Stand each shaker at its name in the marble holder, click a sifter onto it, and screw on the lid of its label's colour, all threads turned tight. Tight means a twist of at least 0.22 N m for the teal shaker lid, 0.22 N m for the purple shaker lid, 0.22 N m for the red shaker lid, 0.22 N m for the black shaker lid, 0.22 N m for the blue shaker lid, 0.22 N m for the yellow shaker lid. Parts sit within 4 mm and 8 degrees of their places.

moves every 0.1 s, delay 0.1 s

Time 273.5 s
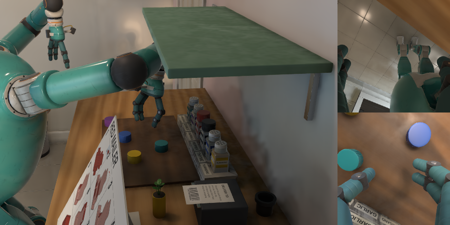C523 R488634543482597485429497570055t500463645i512536647m488535646e480571480 L393607631500600501560501420126t500575645i512426647m488426647e347581681

B487505500
hold
hold
hold
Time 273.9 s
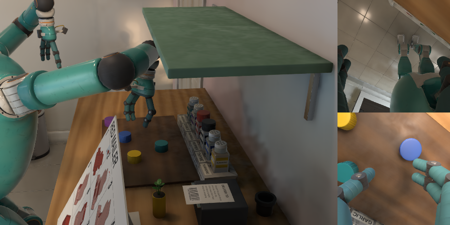C523 R481634541482597485429498570055t500463645i512536647m488535646e474571478 L386606629500600501560500420126t500575645i512426647m488426647e341581679

hold
hold
R500500500
hold
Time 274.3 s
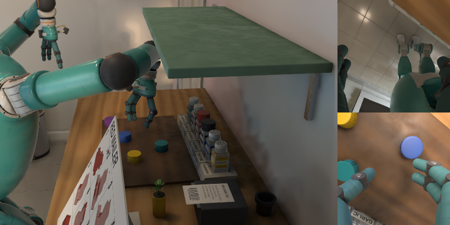C523 R482634541482597485429498570055t500463645i512536647m488535646e474571478 L386607629500600501560500420126t500575645i512426647m488426647e342581679

hold
hold
R490501507498493501500
R480502514496485503500
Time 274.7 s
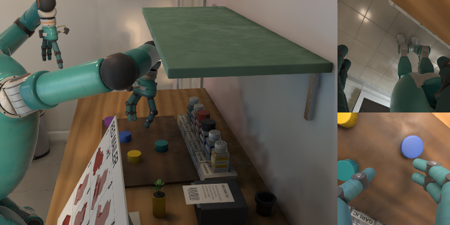C523 R482634541482597485428498569055t500463645i512536647m488535646e474571478 L386607629500600501560500420126t500575645i512426647m488426647e342581679

R471502522494478504500
R465502527492474504500
R462501531491472503500
R463500533490472503500e503493566
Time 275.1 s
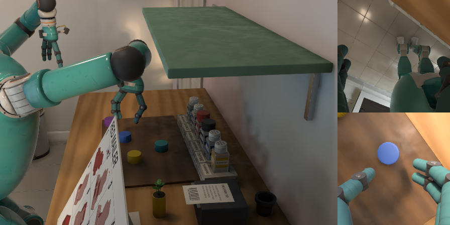C523 R468635551485594469409499541055t500463645i512536647m488535646e478570493 L386607629500600501560501420126t500575645i512426647m488426647e342581679

R467497536490472502500
R473495537490474501500
R479496533492478500500e486493558
R485500526494483500500e483489545
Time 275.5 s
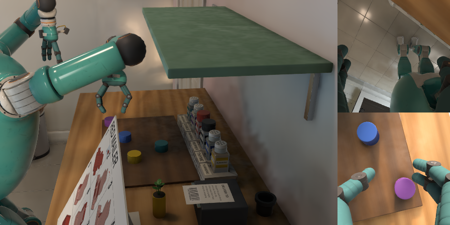C523 R455634567499587452400500501055t500463645i512536647m488535646e477568522 L386607629500600501560501420126t500575645i512426647m488426647e342581679

R491505517496490500500e485490531
R496511509498495500500e490494518
R500508503e495496507
hold
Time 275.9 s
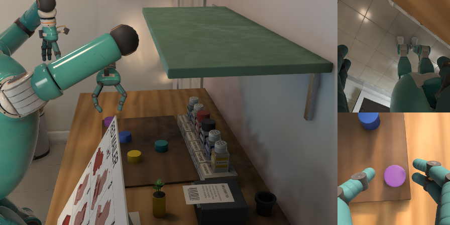C523 R452636573507585447401500487055t500463645i512536647m488535646e471564537 L386607629500600501560501420126t500575645i512426647m488426647e342581679

hold
R500501500500500500500
R500502500
R499512501
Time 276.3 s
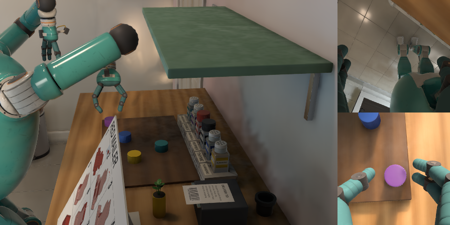C523 R452636573507585447401500487055t500463645i512536647m488535646e471564537 L386607629500600501560500420126t500575645i512426647m488426647e342581679

R499522502
R499525502
R500522501500500499500
R500513500
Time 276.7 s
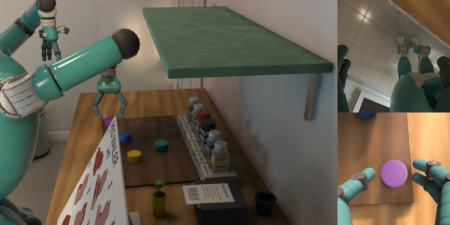C523 R452645574507585447401500487055t500463645i512536647m488535646e471568540 L386607629500600501560500420126t500575645i512426647m488426647e342581679

R500505500
hold
R500500500
Rt500504500i500496500m500496500
Rt500505500i500495500m500495500
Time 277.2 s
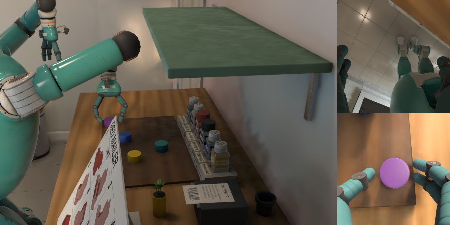C523 R452648574508584447401501487055t500463645i512536647m488535646e472570541 L386607629500600501560500420126t500575645i512426647m488426647e342581679

Ri500495500m500495500
Rt500504500i500495500m500495500
Rt500505500i500495500m500495500
Ri500495500m500495500
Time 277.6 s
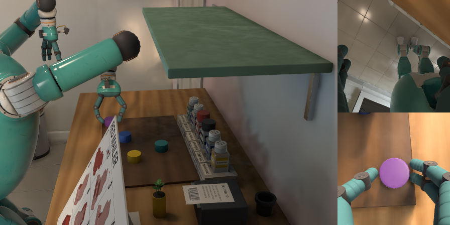C523 R452647574507585447401501487045t500468645i512531647m488530647e472570541 L386607629500600501560500420126t500575645i512426647m488426647e342581679

Rt500504500i500495500m500495500
Rt500499500i500495500m500499500
Rt500499500i500495500m500501500
Rt500507499i500496499m500495499
